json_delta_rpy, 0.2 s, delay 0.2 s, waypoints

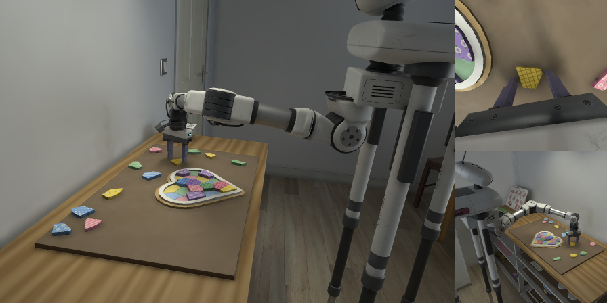R 797 -221 859, 0 0 -100, 93 -37 0, 60. Base. Camera 440 975 1332, 12 -94 -33, -99 -16 7

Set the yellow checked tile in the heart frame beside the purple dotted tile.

{"arm": {"position": {"x": 0.0, "y": 0.0, "z": -6.0}, "grip": 0.37}, "base": {"forward": 0.4, "left": -0.3, "turn_left": 0.0}}
